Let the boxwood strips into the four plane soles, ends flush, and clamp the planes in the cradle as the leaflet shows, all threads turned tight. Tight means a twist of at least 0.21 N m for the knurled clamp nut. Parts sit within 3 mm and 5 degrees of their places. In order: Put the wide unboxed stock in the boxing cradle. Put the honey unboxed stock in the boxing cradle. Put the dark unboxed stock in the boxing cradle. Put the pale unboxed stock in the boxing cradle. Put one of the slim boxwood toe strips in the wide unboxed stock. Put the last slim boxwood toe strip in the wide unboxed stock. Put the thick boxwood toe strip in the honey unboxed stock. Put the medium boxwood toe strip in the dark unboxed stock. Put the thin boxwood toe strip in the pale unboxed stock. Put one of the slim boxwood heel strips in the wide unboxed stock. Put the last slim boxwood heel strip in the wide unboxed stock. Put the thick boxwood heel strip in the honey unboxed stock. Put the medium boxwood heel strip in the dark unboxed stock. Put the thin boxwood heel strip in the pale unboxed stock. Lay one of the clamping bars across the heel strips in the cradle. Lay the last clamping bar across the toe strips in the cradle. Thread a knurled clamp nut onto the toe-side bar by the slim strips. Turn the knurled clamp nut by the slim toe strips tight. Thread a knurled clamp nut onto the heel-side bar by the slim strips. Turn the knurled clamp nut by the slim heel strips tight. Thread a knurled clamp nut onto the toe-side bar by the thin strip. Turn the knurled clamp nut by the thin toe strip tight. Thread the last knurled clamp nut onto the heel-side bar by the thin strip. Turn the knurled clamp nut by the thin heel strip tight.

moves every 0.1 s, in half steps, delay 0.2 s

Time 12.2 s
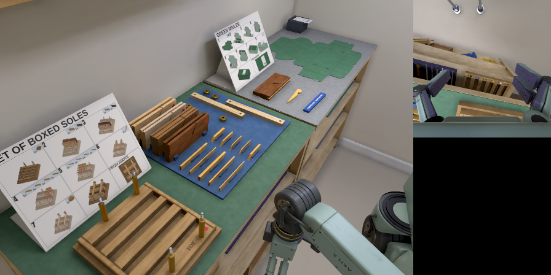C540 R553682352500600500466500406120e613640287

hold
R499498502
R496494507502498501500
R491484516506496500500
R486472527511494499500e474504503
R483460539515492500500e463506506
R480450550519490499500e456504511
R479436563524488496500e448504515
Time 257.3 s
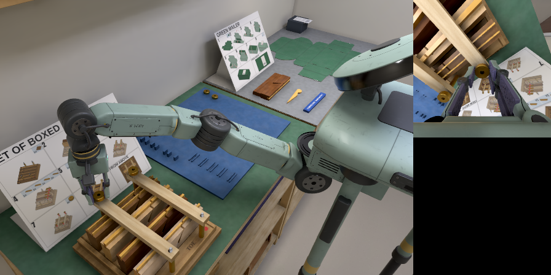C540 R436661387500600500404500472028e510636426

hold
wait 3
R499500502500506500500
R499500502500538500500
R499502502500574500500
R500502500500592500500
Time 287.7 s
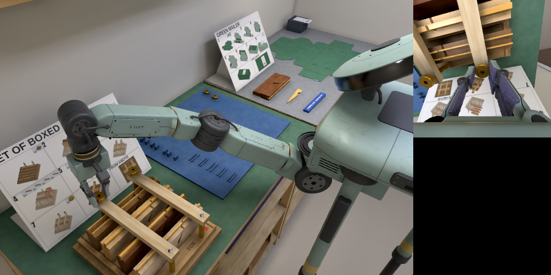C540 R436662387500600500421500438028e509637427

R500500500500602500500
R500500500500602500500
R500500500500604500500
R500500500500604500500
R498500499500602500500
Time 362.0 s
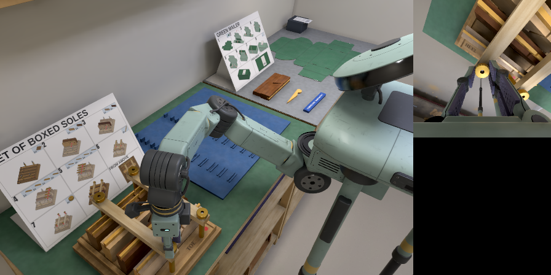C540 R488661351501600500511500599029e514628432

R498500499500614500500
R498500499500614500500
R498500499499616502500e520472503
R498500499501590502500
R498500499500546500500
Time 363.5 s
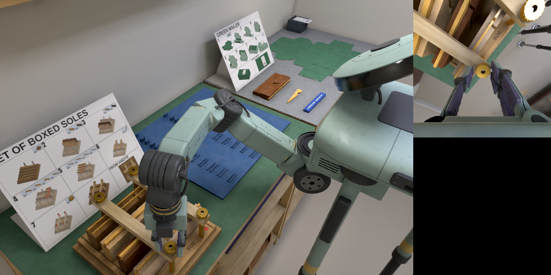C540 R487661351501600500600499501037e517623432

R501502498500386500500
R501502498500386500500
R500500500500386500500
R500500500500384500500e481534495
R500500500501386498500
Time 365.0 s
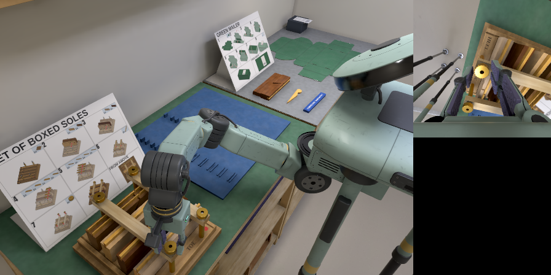C540 R488661351500600501402500519037e509637430

R499500502501386498500e503494503
R500500500500386500500
R500500500500384500500e500500500
R500500500500388500500e502498501
R500500500500386500500
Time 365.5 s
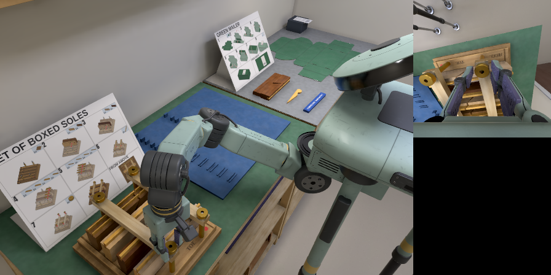C540 R488661351500600500435500424037e509637430

R500500500500386500500e500498500
R500500500501384498500e500498500
R500500500501388498500
R498500499500386500500
R498502499500382500500e500500500
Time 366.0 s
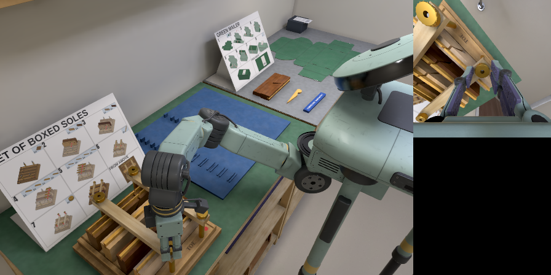C540 R488661351500600501532501405037e509637430

R500500500500410500500
R502498501500454500500
hold
hold
R500500500500500500487
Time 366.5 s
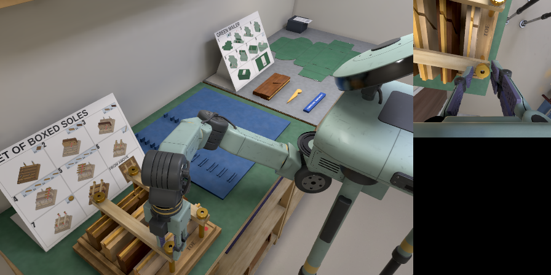C540 R488661351500600500591500459037e508639430

hold
hold
hold
hold
hold
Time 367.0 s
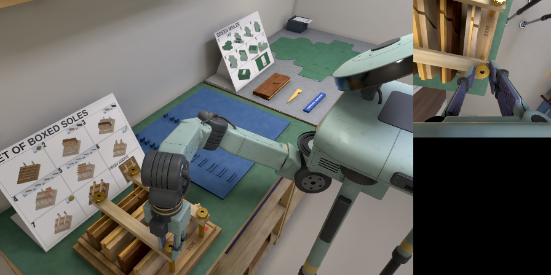C540 R488661351500600500591500460029e508639430

R498500499500526500493
R498500499500570500504
R500500500500602500500
R500500500500612500500
R500500500500614500500
R500500500499616502500e518466509
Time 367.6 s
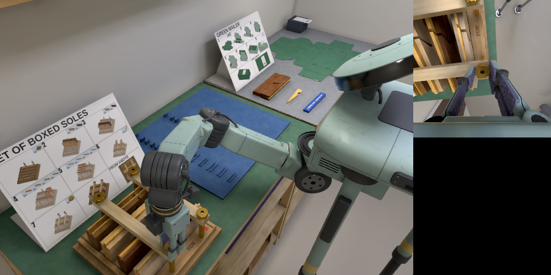C540 R488661351500600500566500425029e510636430

R500500500501614502500
R500500500502614501500
R500500500500614500500e506490502
R500500500499616502500e502496501
R498500499499614502500e496504499
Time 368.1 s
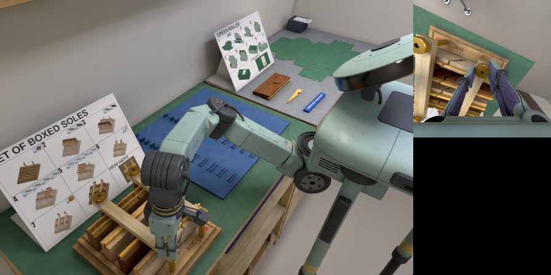C540 R488662351501600500469501405029e514628432

R498500499500614500500
R498500499500616500500e498502499
R498500499501614502500e500500500
R498500499501614502500e497506497
R498500499499614502500
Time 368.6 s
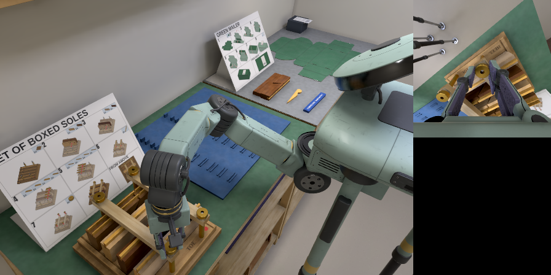C540 R488662351501600500402501479029e514628433

R498500499499614502500e498504499
R498500499499616502500
R498500499500614500500e499500498
R498500499502614501500e501498498
R498500499502614501500e499502498
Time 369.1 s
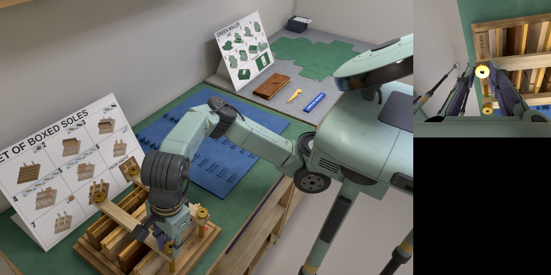C540 R488662351500600500433500575029e514628433

R498500499501614502500e502498501
R498500499501614502500e500502500
R498500499500614500500e502498501
R498500499500614500500e498504499
R498500499502614501500e502498501
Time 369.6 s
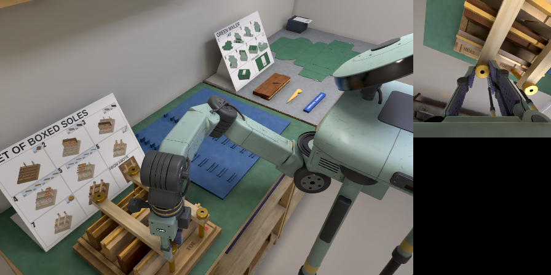C540 R488662351500600500531500595029e514628432

R498500499501616502500
R498500499499616502500
R498500499500592500500e515478504
R498500499500546500500
hold
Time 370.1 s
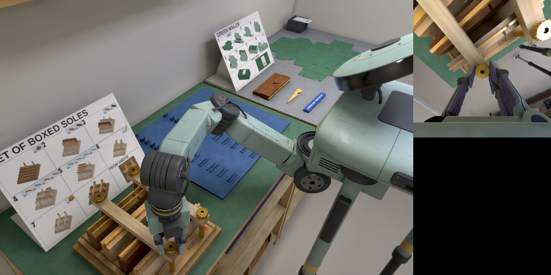C540 R488662351500600500598500522029e516625433

hold
R498500499500500500510
R498500499500500500508
hold
hold
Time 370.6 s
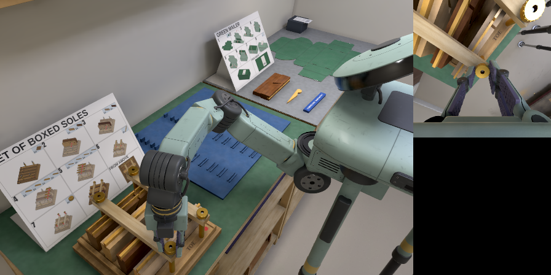C540 R487662351501600500600499501031e516624433

R502500501500492500500
R502500501500454500500
R500500500500412500500
R501500498500390500500
R501500498500384500500
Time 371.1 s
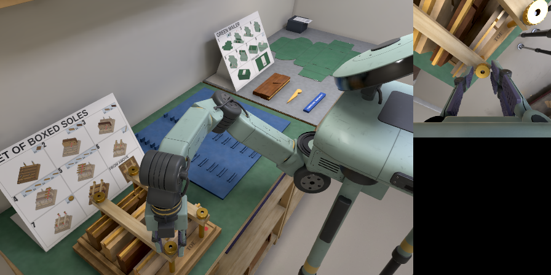C540 R488662351501600500599499514037e516625433

R500500500500384500500e481536495
R500500500500386500500
R500502500501388498500
R500500500501388498500
R500500500500386500500
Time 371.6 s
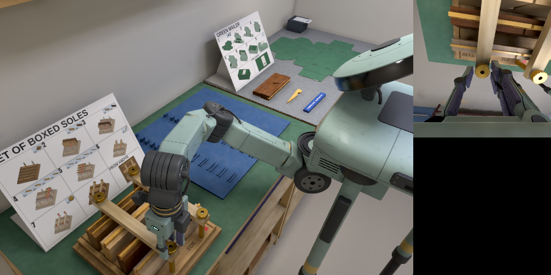C540 R488662351500600500538500593037e511633431

R500500500500386500500e494512498
R502502501500386500500e498504499
R502500501500386500500
R500500500501386498500e501498502
R500500500501386498500
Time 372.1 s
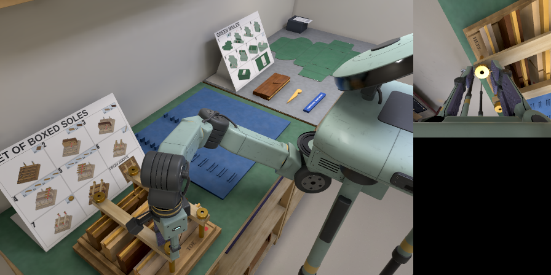C540 R488662351500600501440500580037e509637430

R500500500500388500500e503494503
R500500500498386499500e503496505
R499498502501384498500
R500498500501384498500e501498498
R500500500500384500500
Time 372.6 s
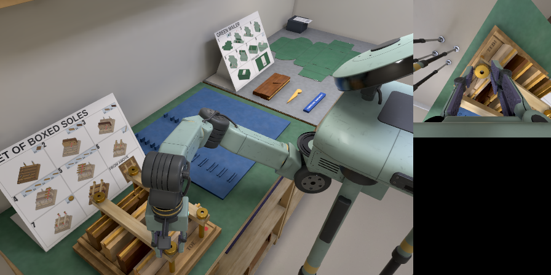C540 R488662351500600500401500489037e509637430

R499500502498384499500e499502502
R500500500500386500500e501496502
R500500500500386500500
R500500500500386500500e500500500
R498502499501384498500e502498501
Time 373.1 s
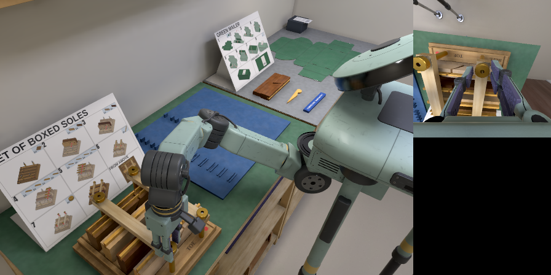C540 R488662351500600500461500408037e509637430

R498500499501388498500
R500498500500386500500e501498502
R500500500500384500500
R500500500500392500500e497506497
R501500498500432500500
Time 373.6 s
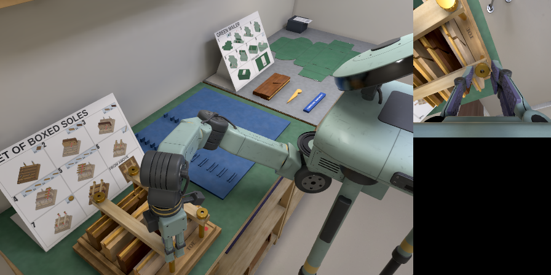C540 R487662351500600500559500420037e509638430

hold
R500500500
R500500500500500500487
hold
hold
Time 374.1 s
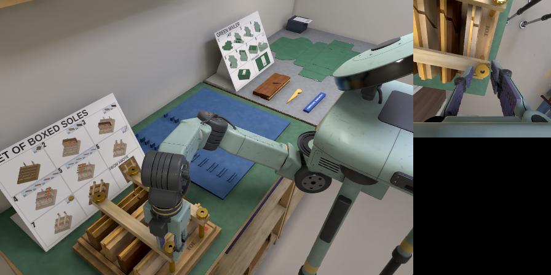C540 R488662351500600500591500460037e508639430

hold
hold
hold
R500500500500508500493
R500500500500546500504
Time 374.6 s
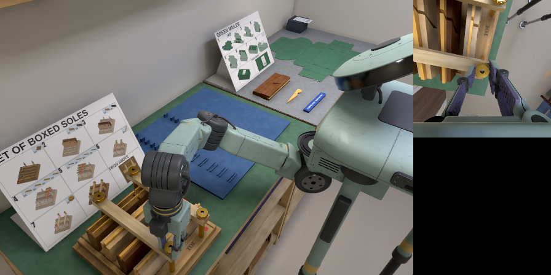C540 R488662351500600500592500460029e508639430

R499500502500588500500
R499500502500612500500
R500500500500616500500
R500500500500614500500
R500500500500614500500
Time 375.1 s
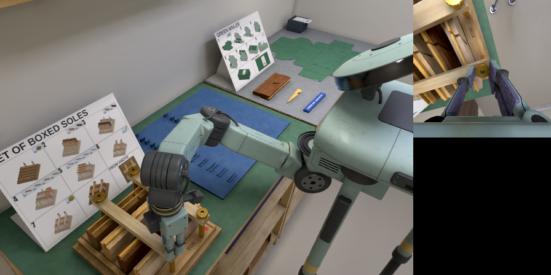C540 R488662351500600500549500413029e510636431

R500500500502614501500
R500500500501616502500
R500500500501616502500e508490502
R500500500500614500500e502500501
R500500500500616500500e498504499
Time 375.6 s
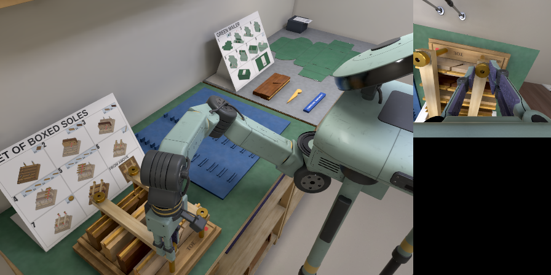C540 R488662351500600500450500413029e514628433

R501500498500616500500
R499500498501616502500e500500500
R499500498499616502500
R499500498499616502500e498506499
R498500499499616502500
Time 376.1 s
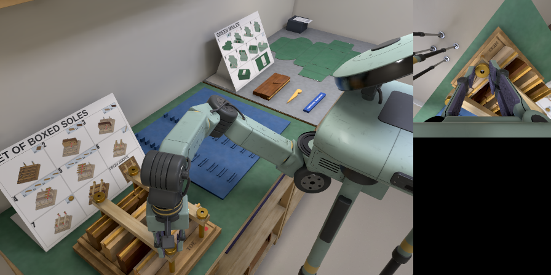C540 R488662351500600501400500500029e514628432

R498500499500614500500e496506499
R498500499500614500500e498500499
R498500499499616502500e496506499
R498500499501616502500
R498500499502616501500e497504497
